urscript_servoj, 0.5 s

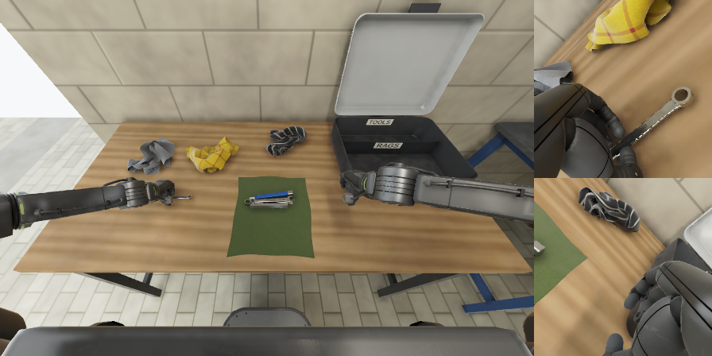R joints 88 69 -111 132 36 -59 76, 446 -229 123, 1 0 -100, 100 8 1, 18, tips 14 18 90, 14 60 91, 5 37 62, -9 33 56, -18 32 50. L joints 80 64 -122 98 27 -31 81, 510 347 -3, 0 0 -100, -100 -3 0, 6, tips 14 -27 90, 15 -53 91, 6 -37 62, -8 -34 55, -18 -33 50. Torso joints 765. Base. Head 0 52. Camera 128 0 608, 61 0 -79, 0 -100 0
servoj([1.5317, 1.2102, -1.9324, 2.2957, 0.6257, -1.0330, 1.3268]) # right
rq_move(199) # right
set_thumb([0.014, 0.018, 0.090]) # right
set_index([0.014, 0.060, 0.091]) # right
set_middle([0.005, 0.037, 0.062]) # right
set_ring([-0.009, 0.033, 0.056]) # right
set_little([-0.018, 0.032, 0.050]) # right
servoj([1.3956, 1.1190, -2.1217, 1.7094, 0.4689, -0.5451, 1.4198]) # left
rq_move(238) # left
set_thumb([0.014, -0.027, 0.090]) # left
set_index([0.015, -0.053, 0.091]) # left
set_middle([0.006, -0.037, 0.062]) # left
set_ring([-0.008, -0.034, 0.055]) # left
set_little([-0.018, -0.033, 0.050]) # left
set_torso([0.765])
set_base([0.000, 0.000, 0.0000])
set_head([0.0003, 0.9068])

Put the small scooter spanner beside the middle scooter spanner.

set_ring([-0.009, 0.034, 0.055]) # right
set_little([-0.018, 0.032, 0.049]) # right
servoj([1.3948, 1.1181, -2.1222, 1.7080, 0.4692, -0.5444, 1.4196]) # left
rq_move(255) # left
set_thumb([0.014, -0.029, 0.089]) # left
set_index([0.015, -0.047, 0.090]) # left
set_middle([0.005, -0.037, 0.062]) # left
set_base([0.000, 0.000, 0.0002])
